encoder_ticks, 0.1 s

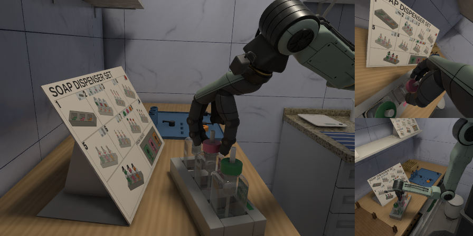R joints -55 1 107 -37 -101 74, 413 272 143, -1 0 -100, 88 -48 -1, 48, tips 20 23 148, 31 89 150, 8 90 150, -14 49 79. Torso joints 795. Base. Camera 295 766 341, 36 -89 -28, -92 -39 4
1420,2062,3266,1625,896,2889,48,20,23,148,31,89,150,8,90,150,-14,49,79,795,0,0,2048

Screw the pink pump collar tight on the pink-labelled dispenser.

1453,2000,3330,1686,1034,2694,48,20,22,148,31,89,150,8,89,149,-14,48,79,795,0,0,2048
